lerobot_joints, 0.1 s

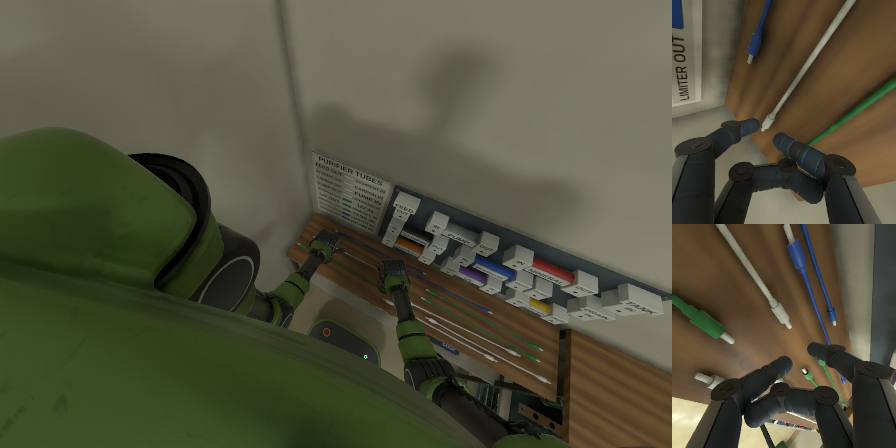R joints -32 4 69 2 -83 67, 436 -88 816, 38 -43 -82, 73 -40 55, 0, tips 0 0 141, 12 33 146, -12 -21 98. L joints 2 -7 80 -4 -80 33, 435 299 814, 43 41 -80, -70 -40 -59, 0, tips 0 -3 139, 12 -34 146, -12 21 98. Torso joints 806. Base. Camera 91 33 1795, 43 24 -87, 49 -87 0
{"right_j1.pos": -32.0, "right_j2.pos": 3.9, "right_j3.pos": 68.5, "right_j4.pos": 1.7, "right_j5.pos": -83.2, "right_j6.pos": 67.0, "right_grip.pos": 0, "right_thumb_x.pos": 0.0, "right_thumb_y.pos": 0.1, "right_thumb_z.pos": 140.7, "right_index_x.pos": 11.5, "right_index_y.pos": 33.3, "right_index_z.pos": 146.3, "right_middle_x.pos": -11.5, "right_middle_y.pos": -21.3, "right_middle_z.pos": 98.1, "left_j1.pos": 2.5, "left_j2.pos": -7.1, "left_j3.pos": 80.1, "left_j4.pos": -3.8, "left_j5.pos": -79.8, "left_j6.pos": 33.4, "left_grip.pos": 0, "left_thumb_x.pos": 0.0, "left_thumb_y.pos": -2.5, "left_thumb_z.pos": 139.1, "left_index_x.pos": 11.5, "left_index_y.pos": -34.4, "left_index_z.pos": 146.3, "left_middle_x.pos": -11.5, "left_middle_y.pos": 20.9, "left_middle_z.pos": 98.1, "t1.pos": 806.1, "forward.pos": 0.0, "left.pos": 0.0, "turn_left.pos": 0.0}

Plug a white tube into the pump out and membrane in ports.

{"right_j1.pos": -33.4, "right_j2.pos": 12.5, "right_j3.pos": 54.5, "right_j4.pos": 3.0, "right_j5.pos": -78.2, "right_j6.pos": 67.8, "right_grip.pos": 0, "right_thumb_x.pos": 0.0, "right_thumb_y.pos": 0.9, "right_thumb_z.pos": 140.4, "right_index_x.pos": 11.5, "right_index_y.pos": 33.0, "right_index_z.pos": 146.2, "right_middle_x.pos": -11.5, "right_middle_y.pos": -21.8, "right_middle_z.pos": 97.6, "left_j1.pos": 7.4, "left_j2.pos": -1.5, "left_j3.pos": 70.9, "left_j4.pos": -4.4, "left_j5.pos": -75.9, "left_j6.pos": 28.8, "left_grip.pos": 0, "left_thumb_x.pos": 0.0, "left_thumb_y.pos": -3.5, "left_thumb_z.pos": 138.5, "left_index_x.pos": 11.5, "left_index_y.pos": -34.9, "left_index_z.pos": 146.7, "left_middle_x.pos": -11.5, "left_middle_y.pos": 21.6, "left_middle_z.pos": 97.7, "t1.pos": 806.1, "forward.pos": 0.0, "left.pos": 0.2, "turn_left.pos": 0.0}
